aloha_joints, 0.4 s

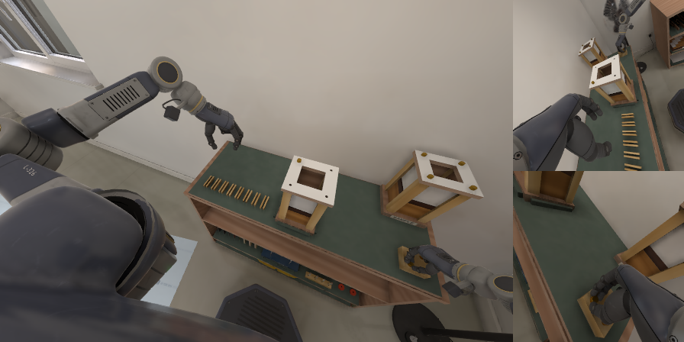R joints 82 63 -106 67 104 -41 -59, 468 -422 63, -1 0 -100, 86 51 0, 8, tips 15 33 124, 24 57 126, 6 56 125, -10 40 64, -21 39 58. L joints 78 97 -81 93 124 -73 -48, 445 300 383, 0 0 -100, -48 88 0, 50, tips 15 -14 125, 24 -79 126, 6 -79 125, -10 -40 66, -21 -39 59. Torso joints 674. Base. Camera 104 32 752, 59 27 -76, 41 -91 0
[1.364, 1.692, -1.408, 1.621, 2.164, -1.275, -0.832, 0.52, 0.015, -0.014, 0.125, 0.024, -0.079, 0.126, 0.006, -0.079, 0.125, -0.010, -0.040, 0.066, -0.021, -0.039, 0.059, 1.426, 1.103, -1.844, 1.168, 1.810, -0.721, -1.022, 0.08, 0.015, 0.033, 0.124, 0.024, 0.057, 0.126, 0.006, 0.056, 0.125, -0.010, 0.040, 0.064, -0.021, 0.039, 0.058, 0.674, 0.000, 0.000, 0.000]

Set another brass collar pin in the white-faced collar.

[1.365, 1.692, -1.407, 1.623, 2.164, -1.275, -0.832, 0.53, 0.015, -0.014, 0.125, 0.024, -0.080, 0.126, 0.006, -0.080, 0.125, -0.010, -0.041, 0.065, -0.021, -0.039, 0.059, 1.451, 1.159, -1.835, 1.245, 1.793, -0.747, -0.951, 0.00, 0.017, 0.052, 0.117, 0.022, 0.046, 0.122, 0.005, 0.046, 0.121, -0.010, 0.040, 0.060, -0.021, 0.039, 0.054, 0.674, 0.000, 0.000, 0.000]
